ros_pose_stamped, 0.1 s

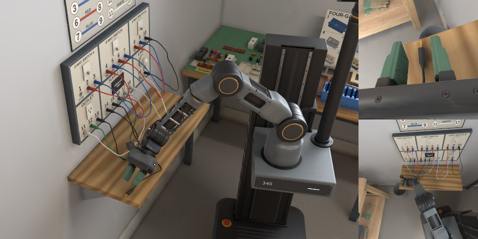R 299 -541 58, 76 -37 -53, -45 -89 -2, 33. Base. Camera 1388 -236 1213, -78 -10 -62, -15 99 3
pose: {position: {x: 0.2992, y: -0.5412, z: 0.0581}, orientation: {x: 0.851, y: -0.205, z: 0.473, w: 0.104}}
gripper: {position: 0.0327}
base: {forward: 0.0000, left: 0.0000, turn_left: 0.000}

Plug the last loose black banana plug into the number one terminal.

pose: {position: {x: 0.3000, y: -0.5422, z: 0.0490}, orientation: {x: 0.850, y: -0.209, z: 0.472, w: 0.106}}
